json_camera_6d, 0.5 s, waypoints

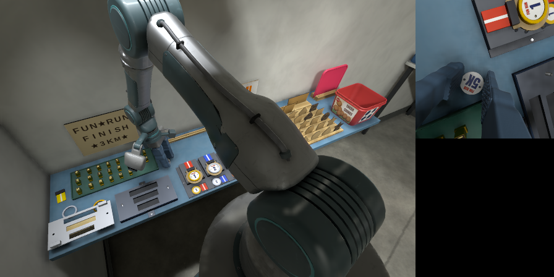R -165 100 882, 25 77 59, -19 64 -75, 33. Base. Camera 733, 0 -68 -73
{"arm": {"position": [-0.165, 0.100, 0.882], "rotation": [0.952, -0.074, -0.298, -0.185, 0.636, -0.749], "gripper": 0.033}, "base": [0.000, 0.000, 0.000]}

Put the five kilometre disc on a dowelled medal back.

{"arm": {"position": [-0.062, 0.073, 0.850], "rotation": [0.901, 0.008, -0.434, -0.361, 0.570, -0.738], "gripper": 0.027}, "base": [0.000, 0.000, 0.000]}
